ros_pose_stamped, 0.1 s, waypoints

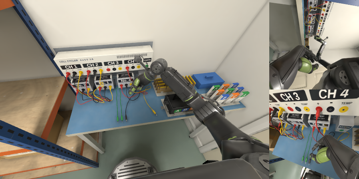R 480 -43 153, -42 64 -65, 85 2 -53, 3, tips 15 34 124, 16 60 126, 6 43 74, -10 40 66, -21 39 59. L 70 213 47, -6 -75 66, -96 22 15, 10, tips 15 -34 125, 21 -59 126, 4 -59 126, -13 -60 122, -28 -62 109. Base. Head -9 49. Camera 98 -11 610, 65 -10 -75, -15 -99 0
right_pose: {position: {x: 0.4795, y: -0.0433, z: 0.1535}, orientation: {x: -0.700, y: -0.580, z: -0.047, w: 0.415}}
right_gripper: {position: 0.0030}
right_thumb: {thumb_x: 0.0146, thumb_y: 0.0338, thumb_z: 0.1241}
right_index: {index_x: 0.0155, index_y: 0.0604, index_z: 0.1257}
right_middle: {middle_x: 0.0062, middle_y: 0.0432, middle_z: 0.0739}
right_ring: {ring_x: -0.0098, ring_y: 0.0403, ring_z: 0.0656}
right_little: {little_x: -0.0214, little_y: 0.0391, little_z: 0.0594}
left_pose: {position: {x: 0.0705, y: 0.2125, z: 0.0474}, orientation: {x: 0.307, y: -0.271, z: 0.546, w: 0.731}}
left_gripper: {position: 0.0100}
left_thumb: {thumb_x: 0.0151, thumb_y: -0.0341, thumb_z: 0.1246}
left_index: {index_x: 0.0210, index_y: -0.0589, index_z: 0.1256}
left_middle: {middle_x: 0.0041, middle_y: -0.0593, middle_z: 0.1256}
left_ring: {ring_x: -0.0125, ring_y: -0.0603, ring_z: 0.1218}
left_little: {little_x: -0.0276, little_y: -0.0618, little_z: 0.1094}
base: {forward: 0.0000, left: 0.0000, turn_left: 0.000}
head: {pan: -0.149, tilt: 0.848}

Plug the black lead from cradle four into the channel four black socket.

right_pose: {position: {x: 0.4547, y: -0.0296, z: 0.1229}, orientation: {x: -0.507, y: -0.775, z: -0.087, w: 0.368}}
right_gripper: {position: 0.0033}
right_thumb: {thumb_x: 0.0138, thumb_y: 0.0342, thumb_z: 0.1242}
right_index: {index_x: 0.0152, index_y: 0.0615, index_z: 0.1256}
right_middle: {middle_x: 0.0061, middle_y: 0.0432, middle_z: 0.0741}
right_ring: {ring_x: -0.0099, ring_y: 0.0408, ring_z: 0.0651}
right_little: {little_x: -0.0214, little_y: 0.0387, little_z: 0.0598}
left_pose: {position: {x: 0.0706, y: 0.2127, z: 0.0474}, orientation: {x: 0.307, y: -0.271, z: 0.546, w: 0.731}}
left_gripper: {position: 0.0098}
left_thumb: {thumb_x: 0.0152, thumb_y: -0.0342, thumb_z: 0.1246}
left_middle: {middle_x: 0.0041, middle_y: -0.0593, middle_z: 0.1257}
left_ring: {ring_x: -0.0125, ring_y: -0.0602, ring_z: 0.1219}
left_little: {little_x: -0.0275, little_y: -0.0614, little_z: 0.1094}
head: {pan: -0.143, tilt: 0.848}
